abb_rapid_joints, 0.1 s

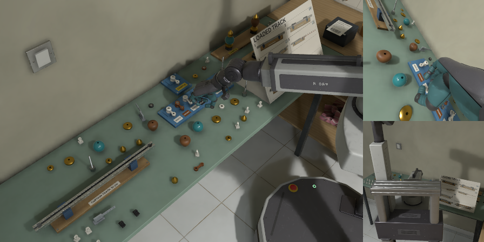R joints -1 76 16 5 -40 -10, 635 34 89, -1 -2 -100, 99 13 -2, 5, tips 18 31 104, 18 65 104, 6 37 87, -8 32 78, -18 32 71. Torso joints 693. Base. Camera 292 1058 1203, 26 -62 -74, -92 -39 0
MoveAbsJ [-0.8,75.7,15.7,5.1,-39.9,-10.0], vmax, fine, tool0;
g_MoveTo 4.6;
Set_thumb [17.9,31.0,103.6];
Set_index [18.3,64.5,104.4];
Set_middle [6.4,36.6,86.7];
Set_ring [-8.3,31.5,78.4];
Set_little [-18.3,32.1,70.6];
Set_torso [693.3];
Set_base [0.0,0.0,0.0];

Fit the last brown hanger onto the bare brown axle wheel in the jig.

MoveAbsJ [-0.1,75.8,24.0,19.8,-44.0,-33.9], vmax, fine, tool0;
g_MoveTo 4.4;
Set_thumb [17.8,30.8,103.6];
Set_index [18.3,64.7,104.4];
Set_middle [6.3,36.6,86.7];
Set_ring [-8.3,31.6,77.3];
Set_little [-18.0,32.3,71.1];
Set_base [-0.1,-0.1,0.0];
